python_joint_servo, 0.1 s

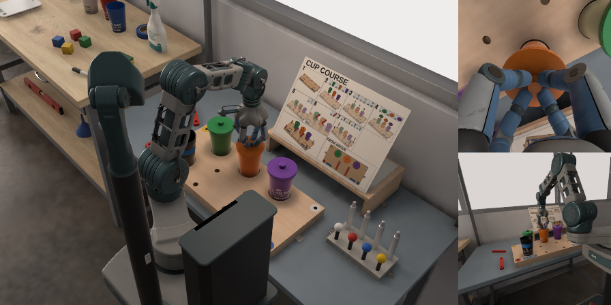R joints 29 58 15 104 0 61 -11, 226 -448 142, 0 0 -100, 25 -97 0, 17, tips 0 -18 157, 18 0 156, 0 18 157, -18 0 156. Torso joints 593. Base. Camera -644 438 1226, 55 -49 -68, -67 -74 0
arm.servo_j([0.499, 1.015, 0.257, 1.821, 0.006, 1.065, -0.197])
arm.gripper.move(0.017)
arm.move_thumb(0.000, -0.018, 0.157)
arm.move_index(0.018, 0.000, 0.156)
arm.move_middle(0.000, 0.018, 0.157)
arm.move_ring(-0.018, 0.000, 0.156)
torso.move(0.593)
base.move(0.000, 0.000, 0.000)

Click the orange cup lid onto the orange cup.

arm.servo_j([0.499, 1.014, 0.261, 1.821, 0.006, 1.063, -0.196])
arm.gripper.move(0.023)
arm.move_thumb(0.000, -0.022, 0.157)
arm.move_index(0.022, 0.000, 0.156)
arm.move_middle(0.000, 0.022, 0.157)
arm.move_ring(-0.022, 0.000, 0.156)
